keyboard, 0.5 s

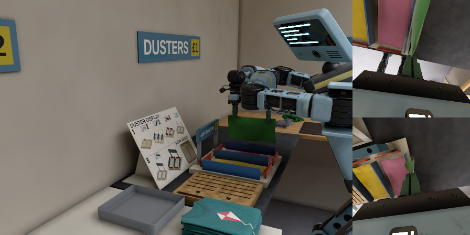R 310 342 1585, 0 100 0, 48 0 88, 2. L 465 341 1506, 0 100 0, 46 0 89, 2. Base. Camera 551, 0 21 98, 100 1 0

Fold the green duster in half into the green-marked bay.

R> d1 f31 s4 x2 L> a1 f31 s5 x2
